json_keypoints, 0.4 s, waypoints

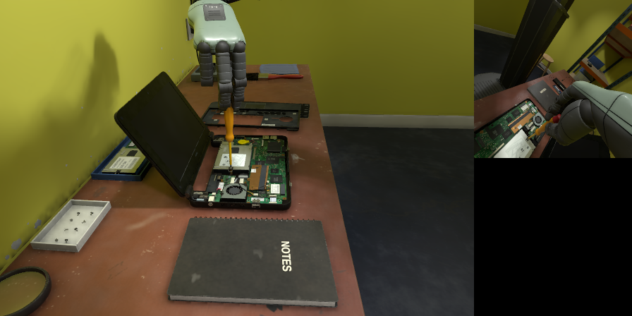R 274 474 161, -7 0 -100, -95 -29 7, 3, tips 20 45 148, 30 66 149, 7 69 149, -14 52 67. Camera -289 379 359, 86 13 -49, 13 -99 -4
{"arm": {"points": [282.8, 473.3, 280.6, 285.4, 477.3, 160.1, 263.0, 470.4, 161.7], "thumb": [19.7, 44.8, 147.6], "index": [30.5, 66.0, 149.4], "middle": [7.2, 68.8, 149.2], "ring": [-13.5, 51.8, 67.4]}}

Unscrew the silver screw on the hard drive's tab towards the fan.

{"arm": {"points": [283.1, 473.8, 279.4, 283.6, 476.3, 159.0, 265.0, 469.1, 160.5], "thumb": [19.6, 61.1, 141.7], "index": [28.7, 58.5, 146.5], "middle": [7.3, 59.7, 145.0], "ring": [-13.5, 51.4, 67.7]}}
